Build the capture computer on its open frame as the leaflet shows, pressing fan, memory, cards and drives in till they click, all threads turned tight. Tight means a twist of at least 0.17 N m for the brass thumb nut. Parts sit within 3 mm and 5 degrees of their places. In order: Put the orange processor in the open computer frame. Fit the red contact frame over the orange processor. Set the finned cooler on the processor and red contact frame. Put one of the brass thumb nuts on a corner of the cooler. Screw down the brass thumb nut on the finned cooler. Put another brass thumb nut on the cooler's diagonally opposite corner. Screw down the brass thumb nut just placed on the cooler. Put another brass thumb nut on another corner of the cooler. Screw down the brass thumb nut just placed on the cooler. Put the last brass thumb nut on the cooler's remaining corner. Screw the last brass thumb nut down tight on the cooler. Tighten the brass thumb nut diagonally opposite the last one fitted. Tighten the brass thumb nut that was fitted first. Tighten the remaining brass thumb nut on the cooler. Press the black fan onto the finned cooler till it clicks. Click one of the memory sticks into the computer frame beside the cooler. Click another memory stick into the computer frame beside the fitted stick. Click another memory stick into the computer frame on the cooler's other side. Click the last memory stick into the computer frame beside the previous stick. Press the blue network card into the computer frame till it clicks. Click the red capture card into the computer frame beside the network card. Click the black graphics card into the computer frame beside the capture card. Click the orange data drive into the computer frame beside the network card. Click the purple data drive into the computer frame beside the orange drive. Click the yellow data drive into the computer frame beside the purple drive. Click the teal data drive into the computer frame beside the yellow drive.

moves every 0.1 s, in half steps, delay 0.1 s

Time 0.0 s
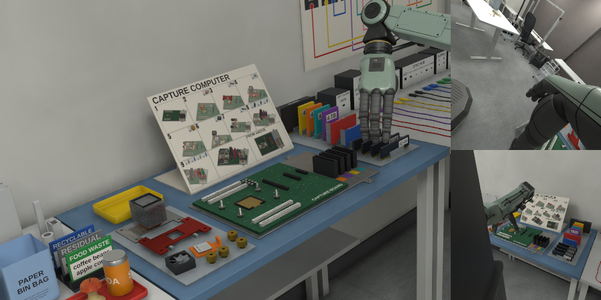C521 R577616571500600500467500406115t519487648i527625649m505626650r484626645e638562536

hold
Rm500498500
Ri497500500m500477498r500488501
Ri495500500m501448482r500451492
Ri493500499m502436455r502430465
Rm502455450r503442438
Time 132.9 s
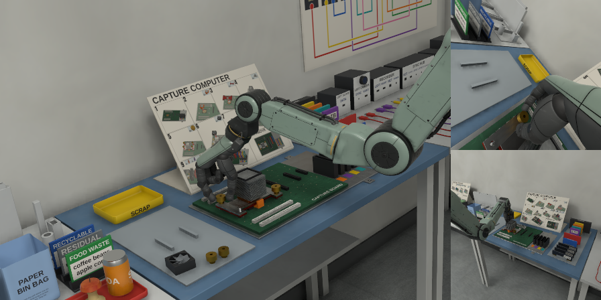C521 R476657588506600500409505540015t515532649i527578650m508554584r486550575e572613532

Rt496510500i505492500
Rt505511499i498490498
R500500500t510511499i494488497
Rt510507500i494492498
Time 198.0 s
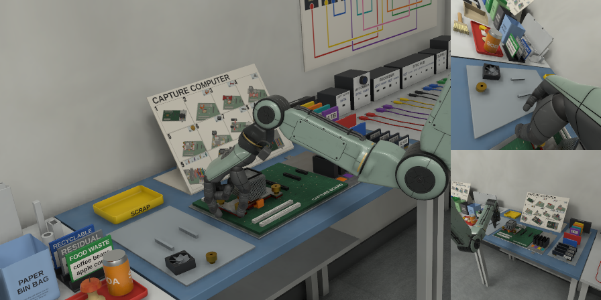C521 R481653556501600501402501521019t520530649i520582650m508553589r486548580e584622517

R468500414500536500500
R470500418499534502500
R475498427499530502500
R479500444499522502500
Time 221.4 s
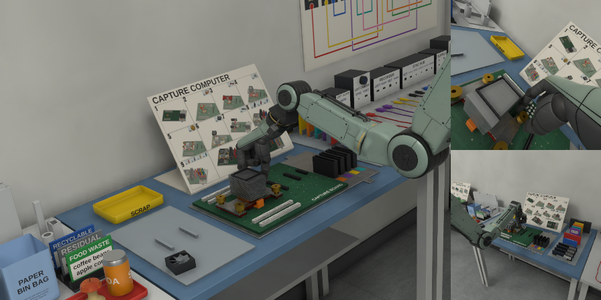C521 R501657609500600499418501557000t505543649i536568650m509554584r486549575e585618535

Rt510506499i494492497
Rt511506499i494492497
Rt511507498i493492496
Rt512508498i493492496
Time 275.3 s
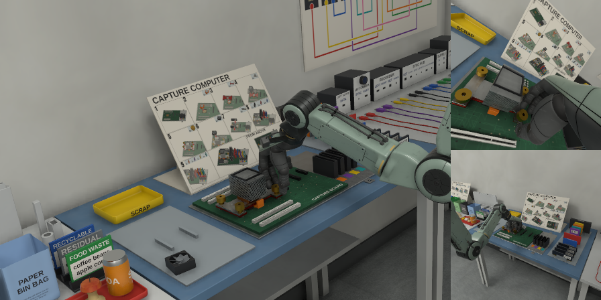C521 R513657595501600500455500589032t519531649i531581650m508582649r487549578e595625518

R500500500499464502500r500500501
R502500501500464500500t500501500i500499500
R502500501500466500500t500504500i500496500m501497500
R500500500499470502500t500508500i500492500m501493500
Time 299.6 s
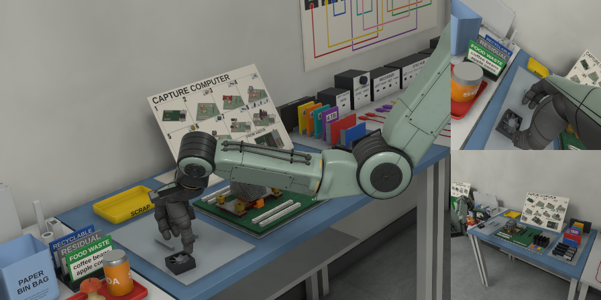C521 R454653528501600502449499586062t519515648i531596650m508597650r487548580e558610501

R498506499
hold
hold
R501518498
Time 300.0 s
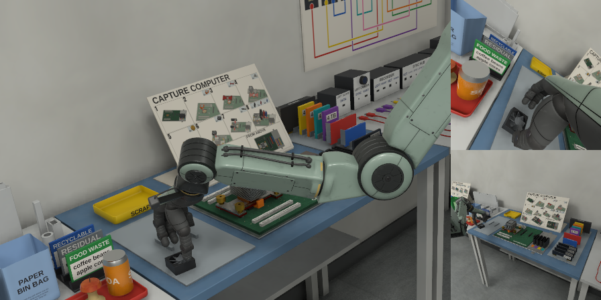C521 R454655526500600500449500586062t519515648i531596650m508597650r487548580e558611501

R501536498
R500538500
R500530500
R502516501
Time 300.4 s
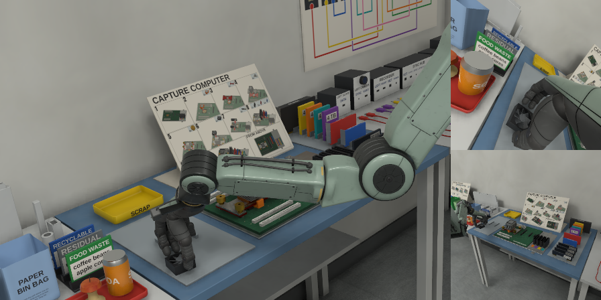C521 R454662526500600500449500586062t519515648i531596650m508597650r487548580e559611501

hold
R500500500
Rt500503500i500498500m500499500
Rt500506500i500495500m500495500
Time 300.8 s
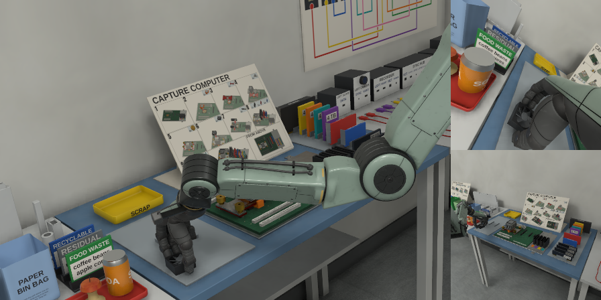C521 R454663526500600500449500586062t519515648i531596650m508597650r487548580e559611501

hold
Rt500504500i500495500m500495500
Rt500504500i500495500m500495500
Ri500495500m500495500
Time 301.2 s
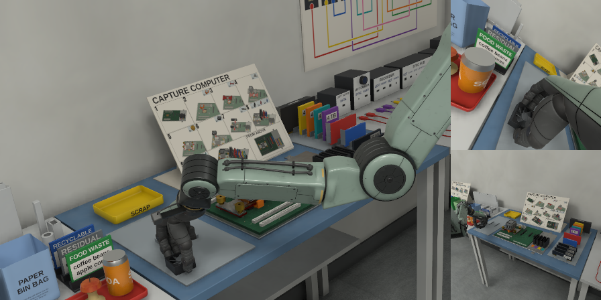C521 R454663526500600500449500586050t519521648i531591650m508591650r487548580e559611501

Rt500499500i500495500m500495500
Rt500505500i500498500m500498500
Rt501518497i499494499m500494498r500501497
Rt503531493i499489497m500489496r500500496
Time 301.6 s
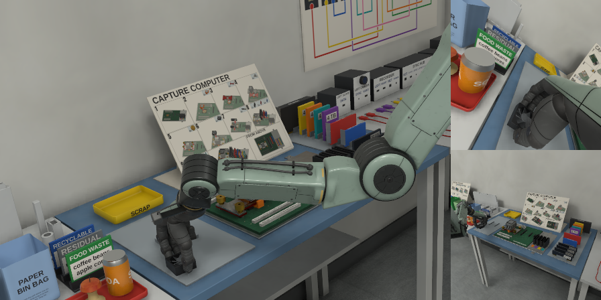C521 R454663526500600500449500586047t519521649i531587650m508587650r487548579e559611501

Rt503532492i499486497m500487496
Rt503532491i499483496m500484495r500500497
Rr500500497
Rm499484495r500500497
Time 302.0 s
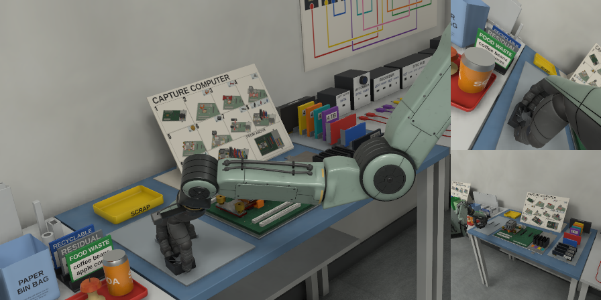C521 R454663526500600500449500586044t520525648i531587650m509588650r487548575e559611501

Rr500501497
R500496500r500501497
R500484500
R502472501r500501497
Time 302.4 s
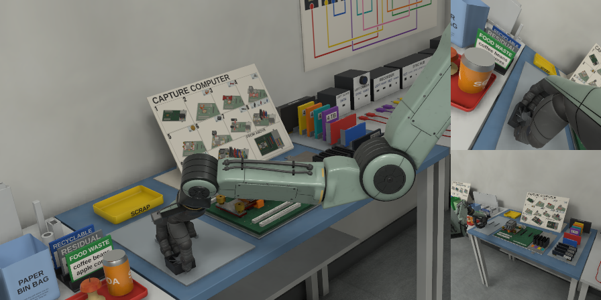C521 R454663526500600500449500586044t520525648i531587650m508588650r487549571e559611501

R508468512
R516470524500498500500
R530470546r500502499
R542468566500496500500
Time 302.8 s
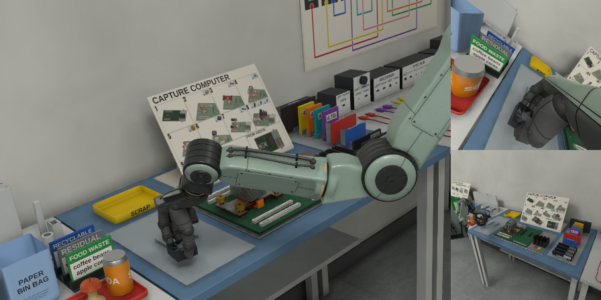C521 R456656530500600500448500585044t520525648i531587650m508588650r487550568e560612502

R549466579500494500500
R552466585500494500500
R553466586501494498500
R553466583501494498500
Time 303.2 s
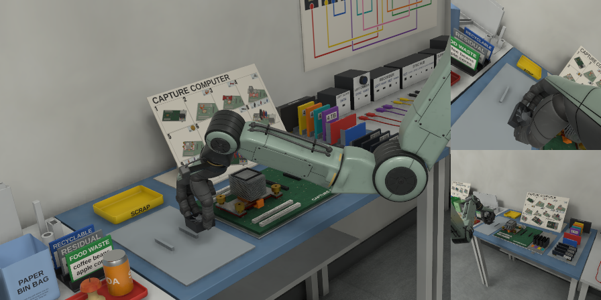C521 R467648548499600500444499583044t520525648i531587650m508588650r486552568e568616508

R553464583500494500500
R552464585500496500500
R553464583498496499500
R553464583501494498500
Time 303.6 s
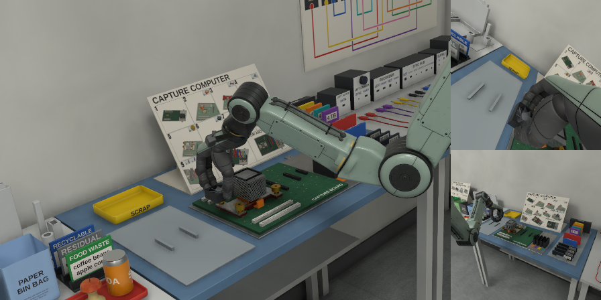C521 R479641566500600500441500581044t520525648i531587650m508588650r486552568e574618515

R552464585501494498500
R552466582500494500500
R545470571500496500500
R535480555501498498500
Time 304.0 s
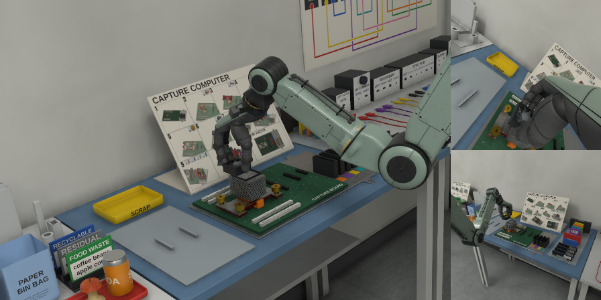C521 R490633584499600500437500578044t520525648i531587650m508588650r486552568e577618524

R520496535501498498500
R510512516
R503526505
R502530501
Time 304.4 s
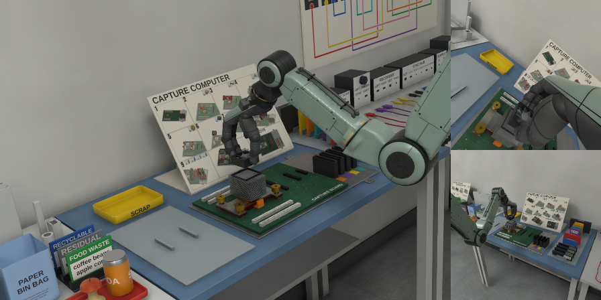C521 R495633591500600500436500577044t520525648i531587650m508588650r486552568e578618527

R500522500
hold
hold
hold
R501506498500500503500
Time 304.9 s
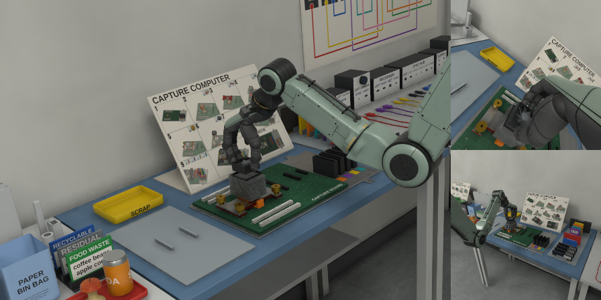C521 R494637591500600501436500577044t520525648i531587650m508588650r486552568e580619526

R501514498502500504500
R502516501
R500514500
R500508500
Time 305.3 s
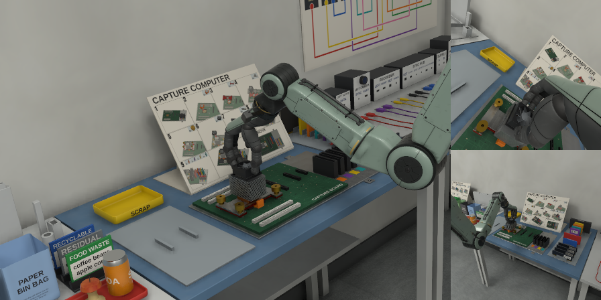C521 R495640591499600501436498577044t520525648i531587650m508588650r486552568e582620525

R500504500
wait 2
R501512498t504536489i497480495m499481494
R501520498t505541486i497478494m499479492
R501522498t505542486i497477494m499478492
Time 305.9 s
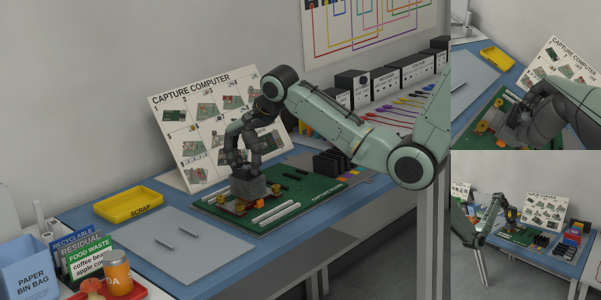C521 R494641591498600501436498577044t520525648i531588650m508588650r486552568e582620525

R501530498
R500536500
R501542498
R501544498t504543485i499477494
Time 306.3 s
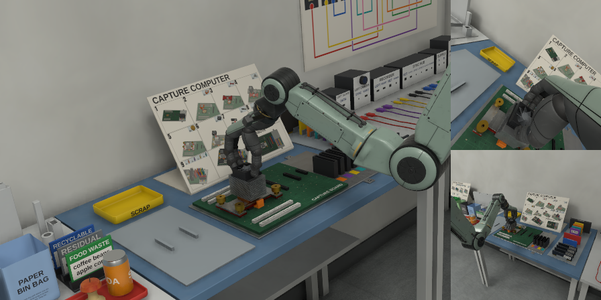C521 R494641591497600502436497577043t520525648i530587650m507587649r486552568e582620525

hold
hold
R501532498
R501520498
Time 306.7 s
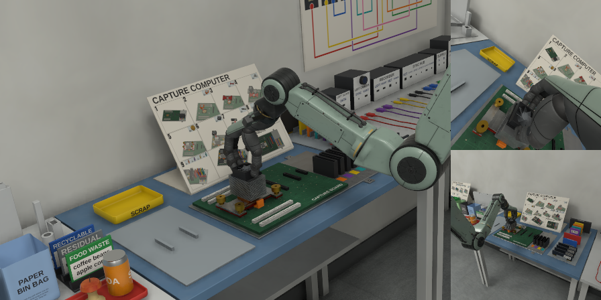C521 R494641591497600502436497577043t520525648i531587650m508587649r486552568e582620525

R501510498
R501500498t503533491i498483496m500484496
Rt501511498i499494499m500494498
R501500498t500499500i500500499m500500499
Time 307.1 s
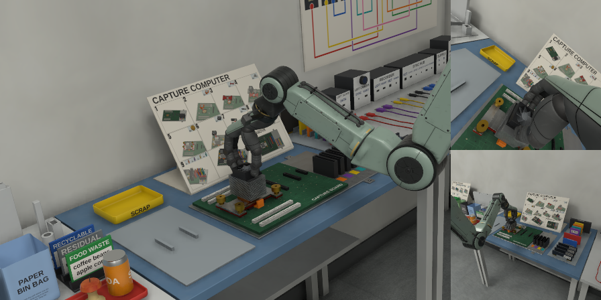C521 R494641591499600501436498577044t520525648i531588650m508588650r486552568e582620525

Ri500501500
Rt500499500m500500499
Ri500500501
Rt500497500i500502500m500501500
Rt500492500i500506500m500506500r500498503
Rt500494500i500506499m500507500r500497507
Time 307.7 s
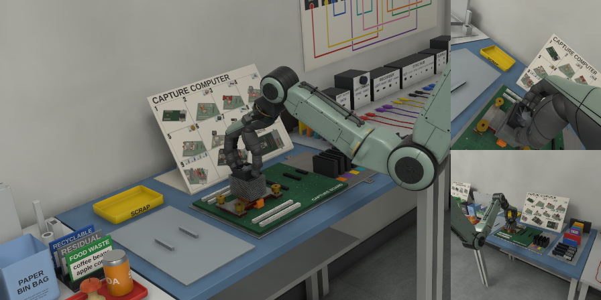C521 R494641591499600501436498577049t520522648i531591650m508591649r486552568e582620525

Rt500497500i500503500m500505501r500497508
R500498500i500499500m500500501r500499507
R500486500r500500505
R500476500i500499500m500498500r500500503
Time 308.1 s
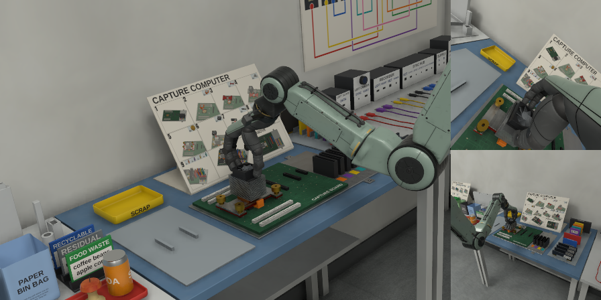C521 R495641591499600501436498577060t520517648i531596650m508597650r487549576e582620525

R500482500
R500494500
Rr500500501
hold
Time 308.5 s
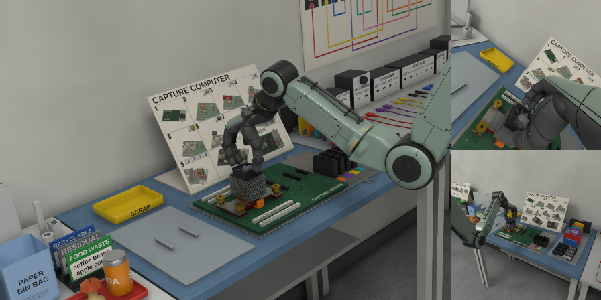C521 R494638591498600501436498577059t520517648i531595650m508595650r487549579e581619526

R500496500t500502500i500498500m500498500
R506480502t500505500i500495500m500495500
R513464506t500508500i500492500m500492500
R533470517502500501500t500510500i500490500m500490500
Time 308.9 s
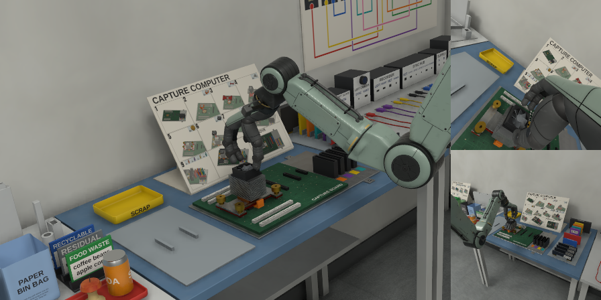C521 R495635591498600501436498577053t520520648i531591650m508592650r487549580e581619526

R552484528t500510500i500489500m500489500
R573502540502500501500t500509500i500489500m500489500
R588512547503500503500t500509500i500490500m500490500
R593516551503500503500t500509500i500495500m500495500
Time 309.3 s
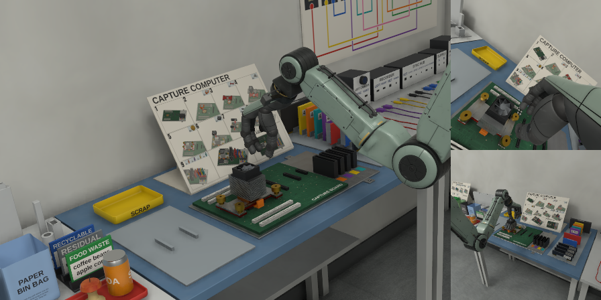C521 R508632598497600503436496577027t520532648i531578650m508578650r487549580e586620527

R593514551503500503500t500501499m500498499
R594516549504500501500t501514496i499491498m500491497r500500498
R594516549504500501500t500500501i500498500m500498500r500499500
R591514550503502503500t499500501
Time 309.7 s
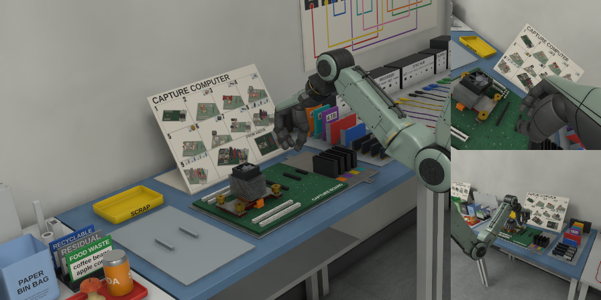C521 R529636610495600506436492576009t520542646i530570649m508570648r487549579e597624526

R591516550503502503500t500500501i500500499m500500501r500500501
R593516551504500501500t500500501i500502500m500502500
R594516549504500501500m500501500
R594516549503500503500
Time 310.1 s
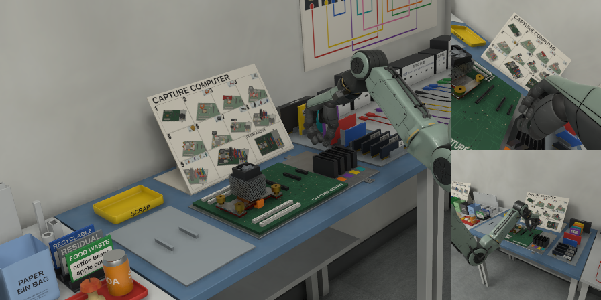C521 R550639621493599508436489576012t520541649i530571649m508572649r487548580e605625526

R593516548503502503500
R591514550504502501500
R593514551504500501500
R593516551504500501500
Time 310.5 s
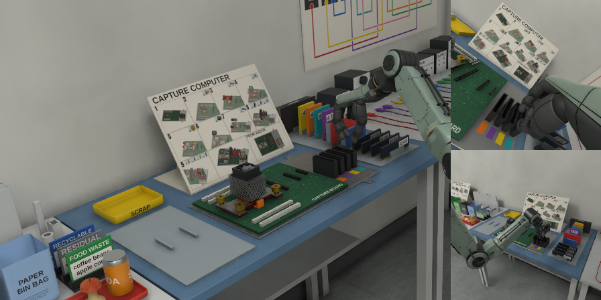C521 R570642632490599511437486576014t520540649i530573650m508572649r487548580e611625528

R594516549504500501500
R594514549504502501500
R590514548503502503500
R582512545503500503500
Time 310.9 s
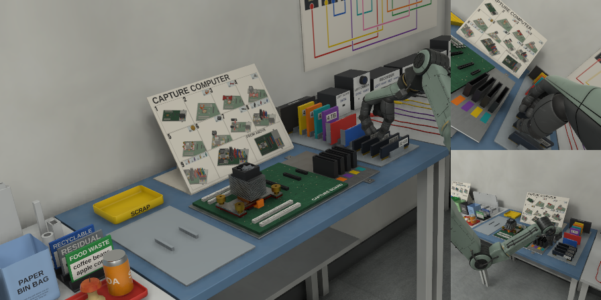C521 R591646643489598513437482576014t520540649i530573650m508572649r487548580e617623534

R572514539
R551520527503502500500
R525524513
R509516505
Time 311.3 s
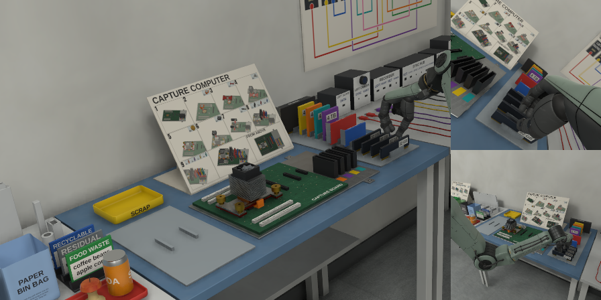C521 R604650651487598515438480576014t520540649i530573650m508572649r487548580e622621540

hold
hold
hold
R498516499
R497532500502498501500
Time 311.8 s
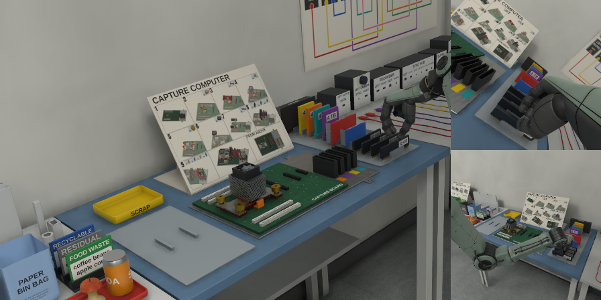C521 R605651651488598515438480576014t520540649i530573650m508572649r487548580e623621540

R499534502
R502526501
R500514500
hold
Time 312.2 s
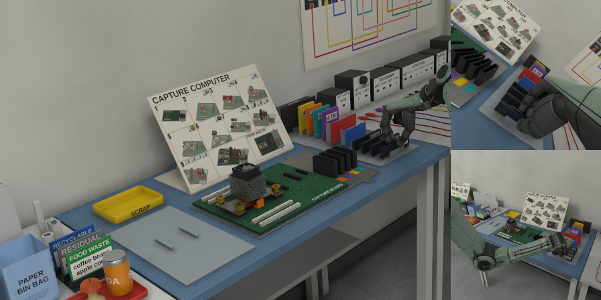C521 R605657652487598516437480575014t520540649i530573650m508572649r487548580e623621539

hold
R500500500t500503499i500499500m500499500
Rt500507499i500496500m500496500
hold
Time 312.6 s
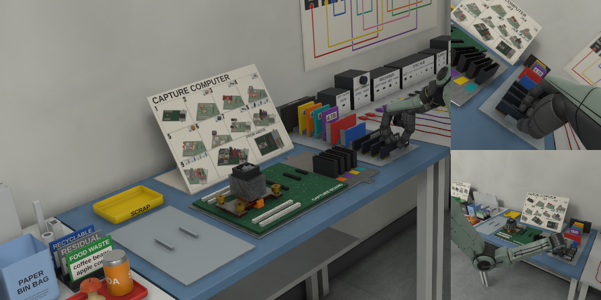C521 R605658652487598516437479575012t520541649i530572650m508572649r487548580e623621539

Rt500504500i500496500m500496500
Rt500498500i500496500m500501500
Rt500502499i500499499m500499499
Rt501509497i499498498m500497498r500500497
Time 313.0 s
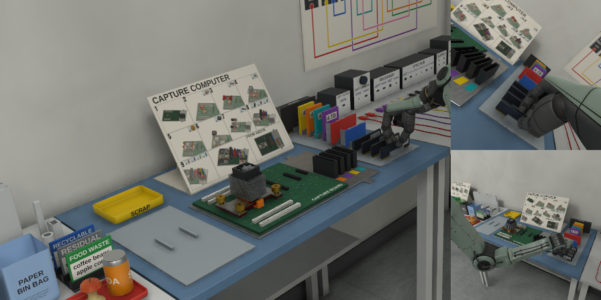C521 R605658652487598516437479575006t520544649i531568650m508569650r487548580e623621539

Rt501515495i499496498m500494497r500500496
Ri499494498
Rm499494498r500500496
hold
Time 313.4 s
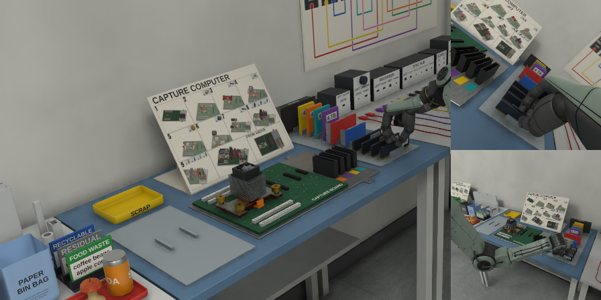C521 R605658651487598516437479575003t520547648i531568649m508569649r487548576e623621539

Rr500500497
Rr500501497
R500498500
R499492502495500496500m500494497r500501497
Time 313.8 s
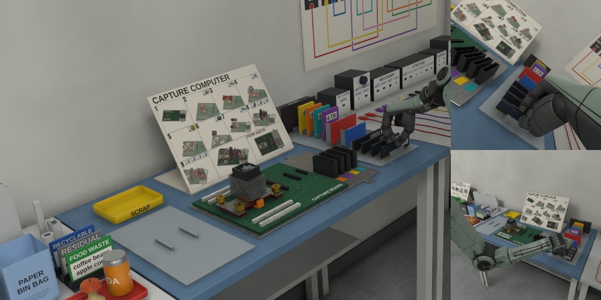C521 R605658652487598516437479575003t520547648i531568649m508568649r487549572e623621539

R499484502491500492500
R499476502491500492500r500501497
R497474500492502494500
R493476496
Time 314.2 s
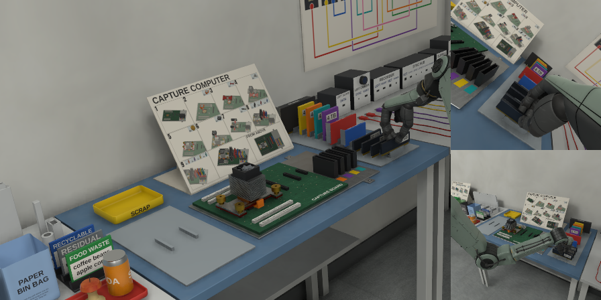C521 R605654652492599510437487576002t520547648i531568649m508568649r487550568e622620542

R486478489497500497500r500501499
R468488473498498499500
R449494461
R433498447
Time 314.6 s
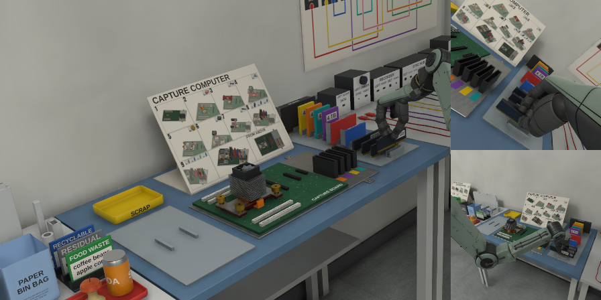C521 R600651648493599509437489576002t520547648i531568649m508568649r487551567e621620541

R425498437502500501500
R420500434
R419500435
R419500435
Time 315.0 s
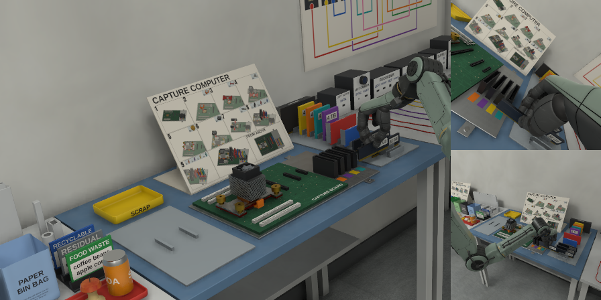C521 R583650634493599510437488576002t520547648i531568649m508568649r487551567e616625529

R420498436500498503500
R420498436
R420498436
R420500434
